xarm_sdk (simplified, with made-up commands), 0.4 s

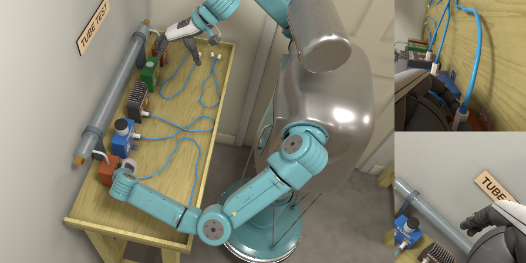R 443 32 417, 0 0 -100, 100 0 0, 96, tips 15 -12 123, 21 106 124, 4 106 125. L 598 250 31, 53 -6 -84, 12 99 1, 2, tips 20 -34 106, 20 -58 107, 7 -45 62. Base. Camera 267 762 1108, 8 -57 -81, -98 -21 5
right.set_servo_cartesian([442.8, 32.0, 416.8, 180.0, 0.0, 90.0])
right.set_gripper_position(850)
right.move_thumb(15.0, -12.0, 123.1)
right.move_index(21.2, 105.6, 124.3)
right.move_middle(4.0, 106.3, 125.3)
left.set_servo_cartesian([597.5, 250.4, 31.5, 179.6, 32.3, 173.2])
left.set_gripper_position(21)
left.move_thumb(19.5, -34.2, 105.6)
left.move_index(19.8, -58.0, 107.1)
left.move_middle(6.7, -45.1, 62.4)
base.move(0.0, 0.0, 0.0)

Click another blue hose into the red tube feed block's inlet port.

right.set_servo_cartesian([443.4, 32.4, 416.6, 180.0, 0.0, 90.0])
left.set_servo_cartesian([599.3, 252.0, 33.2, 179.5, 32.7, 173.4])
left.set_gripper_position(0)
left.move_thumb(18.4, -45.6, 100.0)
left.move_index(21.4, -44.9, 98.8)
left.move_middle(6.7, -45.1, 62.8)
base.move(0.1, 0.1, 0.0)
